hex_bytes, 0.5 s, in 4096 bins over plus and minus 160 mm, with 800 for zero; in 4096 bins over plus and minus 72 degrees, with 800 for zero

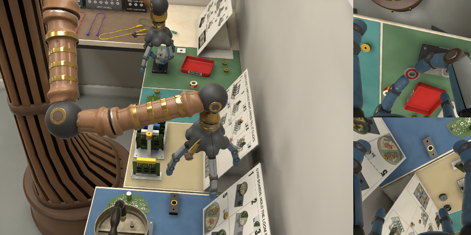R 130 960 832, 0 100 0, -21 0 98, 195, tips 0 -110 179, 109 0 179, 0 109 179, -109 0 179. L -38 1075 1590, 0 100 -1, -80 1 60, 24, tips 0 21 162, 116 0 177, 0 -23 162, -115 0 177. Base. Camera 1973, 3 67 74, 100 -5 0

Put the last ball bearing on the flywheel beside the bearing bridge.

800800800800800800000800800800800800800800800800800800800446A178937FD7F9803F36800800800800800800800800800800800800800800800
